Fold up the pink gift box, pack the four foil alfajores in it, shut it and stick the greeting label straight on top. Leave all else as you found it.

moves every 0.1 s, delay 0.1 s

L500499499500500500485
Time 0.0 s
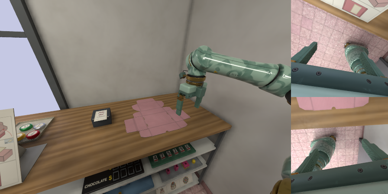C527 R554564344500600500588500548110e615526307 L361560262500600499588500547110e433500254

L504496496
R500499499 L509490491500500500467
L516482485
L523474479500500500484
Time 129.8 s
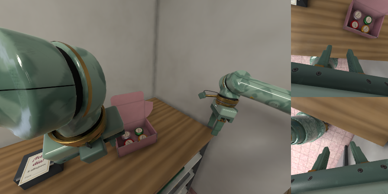C527 R580583333488599495533509594054e633545283 L479558294489591540587490547040e414514254

R469494525501490501500 L480507524496527500500
R463492532501487502500 L476507531496534500503e478557504
R460491534502485502500 L473508535497538500500
R459491534502485502500 L472509536500539499500
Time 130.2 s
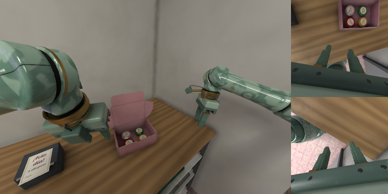C527 R567580345487599493517509598051e626546297 L470560304505593535599492508043e407531255

R458490534502485502500 L472509537503537498500
R459490535502485502497 L472509538505535498500e506547504
R459491535503486503500 L473510540508533498500
R459491535503486503500 L473511540509531497500
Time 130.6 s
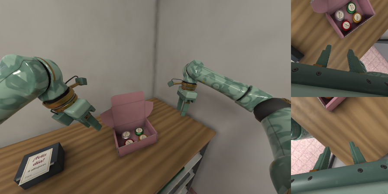C527 R549576359486599492495507600048e610546315 L457565320524592531589491456043e405553257

R459491535503485502500 L474512540510529496500
R459490535503485502500 L476514541511527495503
R459490535503485503500 L479516541512524493500
R461490534504486503497 L482517540511522492500
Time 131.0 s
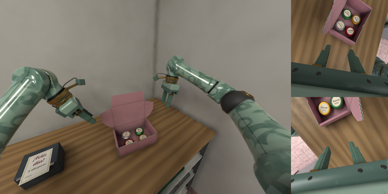C527 R532572374484598491473504596048e589545327 L446571338543586528562494422046e413563261

R468492528503489502500 L486515532510517493500
R477494520503492501500 L491510523508511495500
R488496510 L496504512505505498500
R497498503502499500500
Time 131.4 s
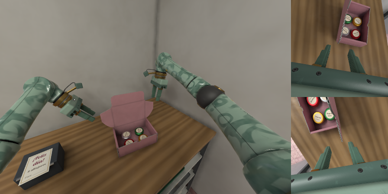C527 R519570384483598491458501591045e567542332 L440577349557578525542498409046e423557267

hold
L501498501
hold
hold
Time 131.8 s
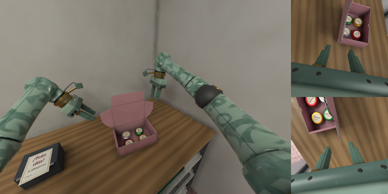C527 R519570385483598492458500591045e565542332 L440577350557578526542500409046e424556268

hold
hold
R501499499
R502499498
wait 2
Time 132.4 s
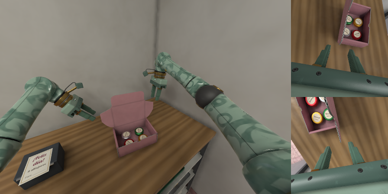C527 R519570385483598492458500591045e566542332 L440577350557578526542500409046e424555268

hold
R497506499500499500492 L505505502500500499491
R494514498500499500481 L511510504500500499480
R492519497 L516514506
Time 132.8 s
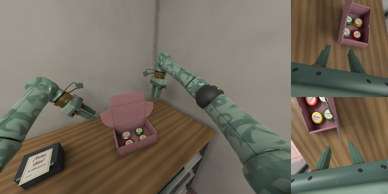C527 R519571385483598492458500591040e566543332 L441578351557578526542500409041e424556268

R491520497500500500494 L517514506501499501494
R492517497 L514512505
R494512497 L511509504
R497506498 L506504502
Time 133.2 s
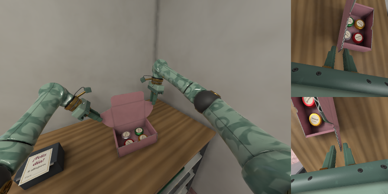C527 R515579384483598492458500591020e565548332 L447584353557578527543500410020e428559269

hold
hold
R500498500500500501480 L500499499500500500480
R501499500
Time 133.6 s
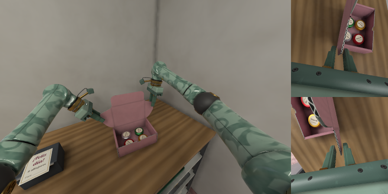C527 R514581383483598492458500591020e565549332 L449585354557578527543500410020e429559269

hold
L500500499
hold
R500499499500500500500
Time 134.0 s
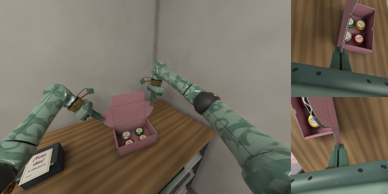C527 R515580383482598492458500591002e565549332 L449585354556578527543501410002e429560269

hold
hold
R501499497500506500500 L501500497499494500500
R502499495500513500500 L502500495499487500500
R502499491500521500500 L505500492499478500500
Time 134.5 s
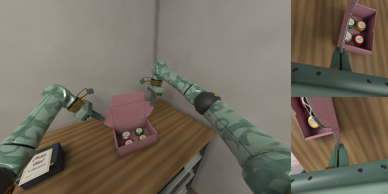C527 R515580383482598493464500593002e566549332 L449585353555578531548501412002e428562268

R502499489500529500500 L508501490499471500500
R501499486501535500500 L512501488499465500500e493538482
R500500485500539500500 L514501489499462500500e500529486
R498500485501541501500 L516502491499460500500e507520493
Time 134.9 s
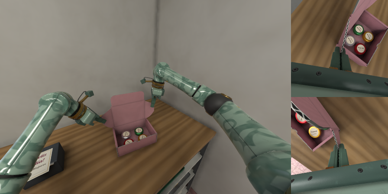C527 R515580378481598502507500600002e576550331 L452585350535577553582501443002e422579260

R496500485501542501500 L517503493500459500500e515513500
R495500485502541502500 L518504495501460500500e524509505
R494501485503540503500 L517504496502461501500e532507508
R495503485506536505500 L516506497506464501500
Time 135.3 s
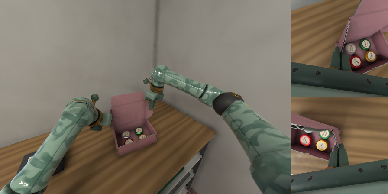C527 R513581372483597516563498578002e583548330 L459585347499575567600502499002e428586259

R496504486508532507500 L514507497509469502500
R498505486510525509500 L512509496512475502500
R500507487512519509500 L509510494514481503500
R503509488514512509500 L506512492515489505500
